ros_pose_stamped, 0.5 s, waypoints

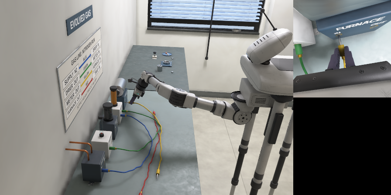R 889 -300 912, 46 -1 -89, -1 -100 0, 14. Base. Camera 688 1364 1812, 5 -89 -46, -100 -7 2
pose: {position: {x: 0.8890, y: -0.3003, z: 0.9118}, orientation: {x: 0.972, y: -0.007, z: 0.237, w: 0.003}}
gripper: {position: 0.0143}
base: {forward: 0.0000, left: 0.0000, turn_left: 0.000}

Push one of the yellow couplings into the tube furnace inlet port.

pose: {position: {x: 0.9238, y: -0.3004, z: 0.9118}, orientation: {x: 0.970, y: -0.008, z: 0.243, w: 0.003}}
gripper: {position: 0.0005}
base: {forward: -0.0001, left: 0.0004, turn_left: 0.000}
